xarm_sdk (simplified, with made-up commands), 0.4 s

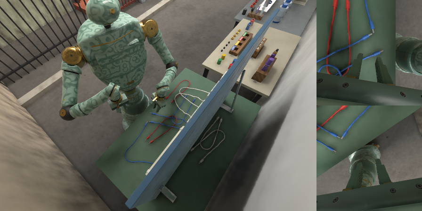R 324 -140 1018, 1 0 -100, 0 -100 0, 30. L 387 70 924, 2 -31 -95, -100 -9 1, 30. Base. Camera 877 -135 1859, -46 21 -86, 50 86 -6
right.set_servo_cartesian([324.1, -139.8, 1018.4, -179.9, -0.5, -0.2])
right.set_gripper_position(228)
left.set_servo_cartesian([386.6, 70.1, 924.1, 179.6, -18.3, -84.6])
left.set_gripper_position(233)
base.move(0.0, 0.0, 0.0)

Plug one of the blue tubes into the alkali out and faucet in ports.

right.set_servo_cartesian([324.3, -139.6, 1018.4, -179.9, -0.5, -0.2])
left.set_servo_cartesian([405.5, 49.4, 899.2, 179.3, -24.2, -109.1])
base.move(-0.1, -0.2, 0.0)
